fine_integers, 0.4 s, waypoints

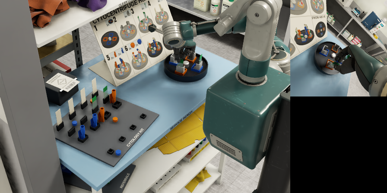R 542 -341 106, 5 -7 -100, 15 -99 7, 12, tips 15 33 125, 24 60 125, 7 60 125, -10 41 64, -22 40 58. Base. Camera -343 834 1113, 52 -56 -64, -74 -68 0
54172,-34132,10622,30600,2346,649,1211,1537,3294,12469,2394,5996,12510,668,6015,12531,-1024,4089,6409,-2162,3956,5846,0,0,0

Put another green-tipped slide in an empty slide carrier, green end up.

55361,-29186,13194,30216,5436,646,1279,1539,3350,12472,2407,6055,12554,664,5937,12531,-1022,3988,6593,-2131,3960,5846,1,-6,1
